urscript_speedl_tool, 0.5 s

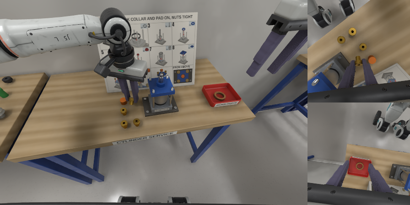R 326 225 313, 0 100 0, -98 0 -18, 62. L -86 369 329, 1 100 4, -96 0 27, 23. Base. Head 0 50. Camera 424, 0 77 64, 100 0 0

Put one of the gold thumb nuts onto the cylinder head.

speedl(in_tool([0.000, 0.000, 0.000, 0.00, 0.00, 0.00]), a=5) # right
rq_move(131) # right
speedl(in_tool([0.007, -0.005, 0.000, 0.17, -0.80, 0.61]), a=5) # left
rq_move(255) # left
set_base([0.000, 0.000, 0.000])
set_head([0.00, 0.00])
